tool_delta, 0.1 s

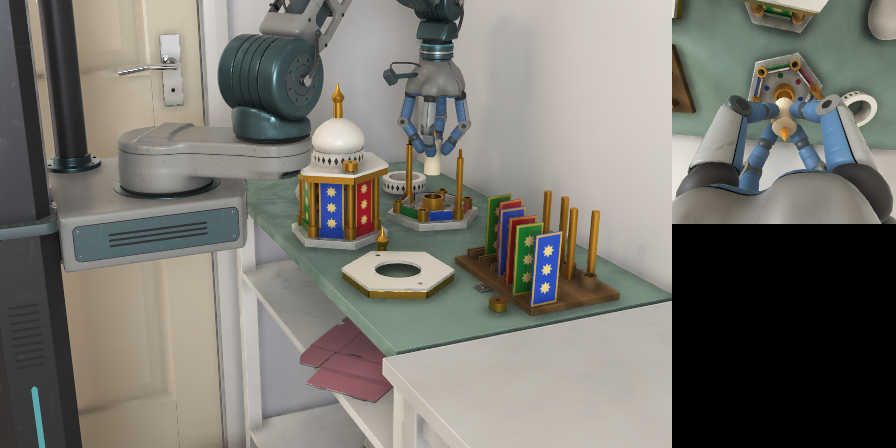R 177 403 1613, -1 100 0, 31 1 95, 25, tips 0 -22 157, 23 0 157, 0 23 158, -22 0 157. Base. Camera 1304, 0 33 95, 100 1 0

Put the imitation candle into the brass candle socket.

R500503521499500500485t500508496i488500495m500488494r512500494 B500500500
